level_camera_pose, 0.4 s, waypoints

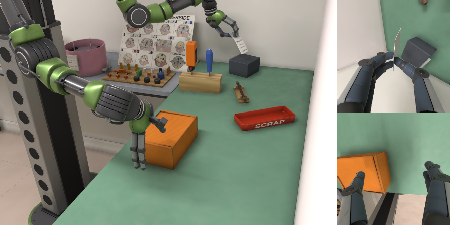R -81 573 847, 17 97 19, -43 24 -87, 126, tips 0 -75 146, 12 74 147, -12 74 147. L 285 478 1610, 74 65 -18, -56 73 39, 0, tips 0 6 144, 12 -7 146, -12 -5 146. Base. Camera 696, -2 48 88, 100 5 0
R480643462517597519457524413126t500500500i500500500m500500500 L571619653574565482444573539000t500500500i500500500m500500500 B500500500

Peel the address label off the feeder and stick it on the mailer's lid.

R480643462517597518457524413126 L560612624576564492441574533000t500490495i500509497m500508496
